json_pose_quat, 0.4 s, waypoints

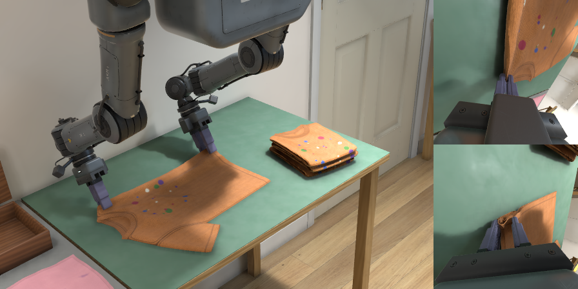R 345 -201 29, -53 -2 -85, -85 -3 53, 28. L 331 183 28, -53 -2 -85, -85 -4 53, 5. Base. Camera -930 877 973, 66 -58 -49, -68 -73 -5
{"right": {"position": [0.345, -0.201, 0.029], "rotation": [0.199, 0.693, -0.667, -0.189], "gripper": 0.028}, "left": {"position": [0.331, 0.183, 0.028], "rotation": [0.199, 0.693, -0.665, -0.193], "gripper": 0.005}, "base": [0.000, 0.000, 0.000]}

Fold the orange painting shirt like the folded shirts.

{"right": {"position": [0.353, -0.201, 0.033], "rotation": [0.200, 0.693, -0.667, -0.188]}, "left": {"position": [0.338, 0.183, 0.032], "rotation": [0.199, 0.693, -0.666, -0.193], "gripper": 0.028}}
